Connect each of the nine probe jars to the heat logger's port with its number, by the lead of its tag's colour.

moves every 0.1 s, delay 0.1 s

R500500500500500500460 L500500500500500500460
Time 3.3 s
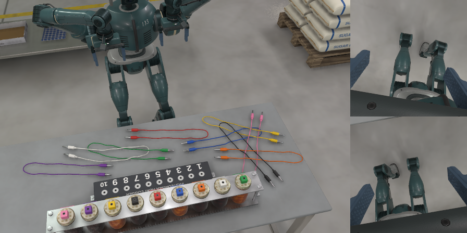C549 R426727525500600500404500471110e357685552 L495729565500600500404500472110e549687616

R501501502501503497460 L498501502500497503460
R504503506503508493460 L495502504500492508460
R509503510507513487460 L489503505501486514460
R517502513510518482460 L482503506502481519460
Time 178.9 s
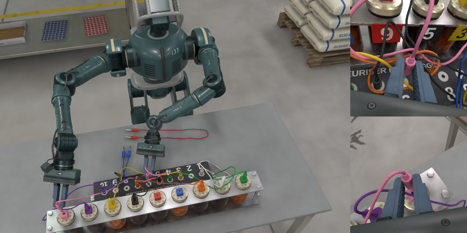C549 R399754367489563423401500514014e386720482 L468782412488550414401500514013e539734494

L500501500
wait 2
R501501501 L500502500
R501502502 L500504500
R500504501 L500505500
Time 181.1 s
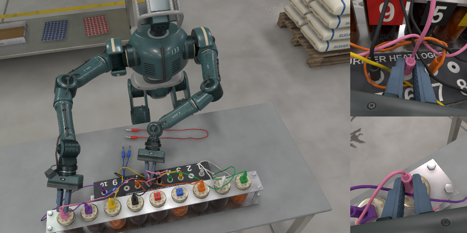C549 R399765367490564424401501514014e386724481 L468793412488549414401500514014e536742494

hold
hold
hold
R499512499503500500500 L501512500504499499500
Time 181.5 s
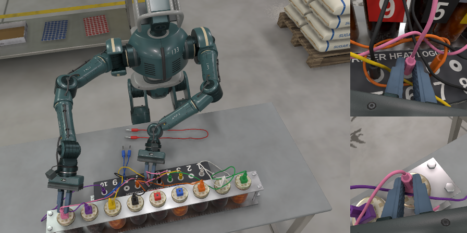C549 R399765367490563423401501514014e386724481 L468793412488549413401500514013e537742494

R499506499 L501505499503499499500
R499501499502500500500 L501500500502500500500
R500497499500501501500 L501497500501500500500
L501496500
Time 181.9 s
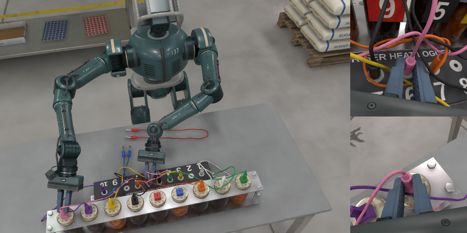C549 R399765367489564424401500514014e385723482 L468793412488550414401500514013e537742494

R500496500
hold
L501496500499500500500
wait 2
R500498500499500500522 L501497500499500500522
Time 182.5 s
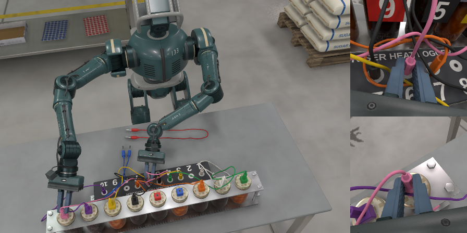C549 R399765367489564424401500514014e386723482 L468793412488550415401500514013e537741494

R500499500 L501499500
R500501500
R500502500 L499504502500500499500
R501495504 L500497505
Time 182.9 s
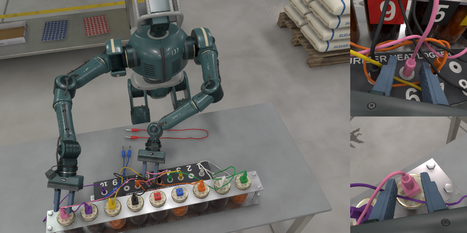C549 R399764367489563423401500514036e385723482 L469792412488550414401500514035e537741494

R502486509 L501489511
R503478516e488484512 L503481518e511483501
R504474524502499499500 L503478524502500500500e514478502
R508478532506499499500 L505481527507500500500e515478503
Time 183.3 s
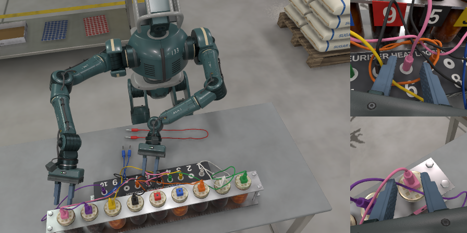C549 R400755374490564424401500514036e380717487 L470785419488550414401501514035e542734494

R512487540512498498500 L506488528512500499500
R516498548519497498500 L509497528519500497500
R519508555524497497500 L510504528525500496500
R522515559526497497500e495493508 L510507529528500496500
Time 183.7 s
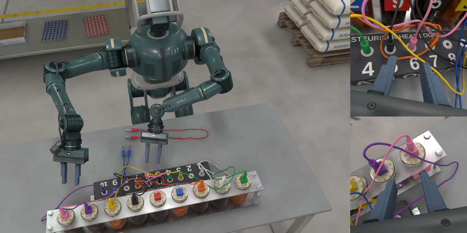C549 R407753395494581442401500510036e374713493 L473782432491572431401500514035e547727496

R522519560527496497500e498493505 L510508530528500496500
R521522559528496498500 L510506530528500496500
R520524557527496498500 L510506530528500496500
R520526557526496499500 L510506531529500496500
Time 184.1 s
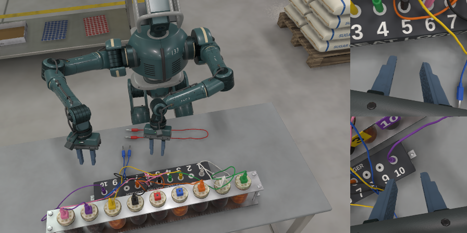C549 R416762420499598478400500505036e373712494 L478785445496594467401501514035e548727496

R520527557526496499500e502504496 L510505531529500496500
R519529555526497499500e503505495 L511504531528500496500
R518531554525497499500e504507493 L511503531528500496500
R517530550523497500500 L510502529526500496500
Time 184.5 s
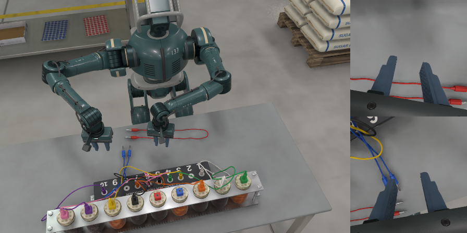C549 R423773442500599511400500500036e373714493 L482786457501600505401500515035e546729495

R516528546521497500500 L509501528524500496500
R511521533516498500500 L508501520518500497500
R507514521510499500500 L505501513512500498500
R504507511505499500500 L502500506506500499500
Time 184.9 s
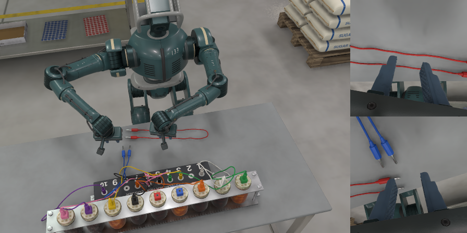C549 R428783459499593537400500497036e375718490 L486787468506593536401500515035e542734495

hold
L500500500
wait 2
B500497500
B500492501
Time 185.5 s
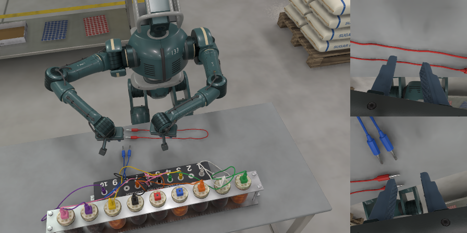C549 R429785461498592540400500496036e376719489 L486787469506592539401500515035e542735494

B500487502
B501482503
B501477504
B501472505
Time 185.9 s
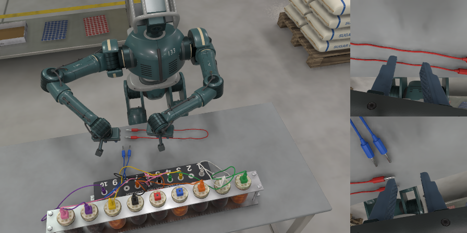C549 R424784459498592540400500495036e369719487 L481787467506592539401500515035e534735493

B501469505
B501467505
B501466505
B501465506
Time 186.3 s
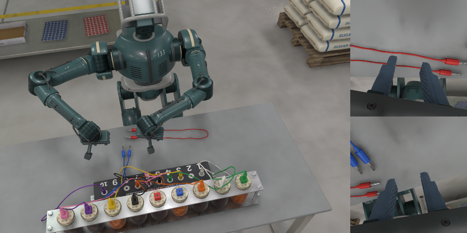C549 R412784455497592540400500494036e356719481 L469787464505592539401500513035e521735490

B501465506
B500467505
B500468505
B501471505
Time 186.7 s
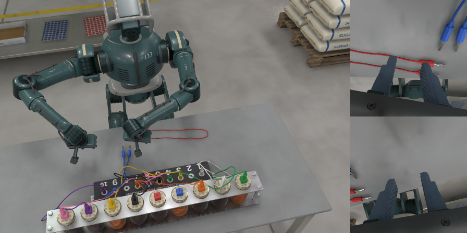C549 R399785450497592540400500492036e343719476 L455787460505592539401500511035e508735488

B501474504
B501479503
B500484503
B500489502
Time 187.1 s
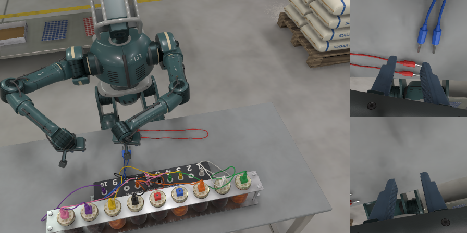C549 R389785447496592540400500491036e334719472 L446787457504592539401500510035e500735486

B500494501
hold
hold
L499515507504496500486
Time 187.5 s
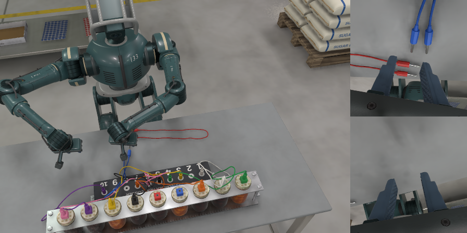C549 R388785446496592540400500491036e333719471 L444787457504592539400500510035e498735486

L498530513508492500500
L499533512508493500500
L499529508506495500500
L499523504503497500500
